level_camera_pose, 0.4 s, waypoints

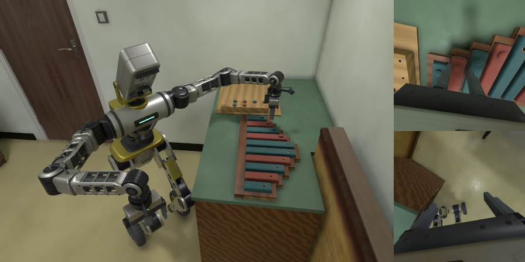R -212 753 502, 0 100 0, -80 0 -61, 110. L 345 774 1147, 1 100 0, -21 0 -98, 37. Base. Camera 1652, -4 60 80, 100 7 0
R447688375500600500420500439110 L586693537501600500479500402037 B500500500

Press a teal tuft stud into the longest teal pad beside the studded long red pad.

L578693574499600500480500402037
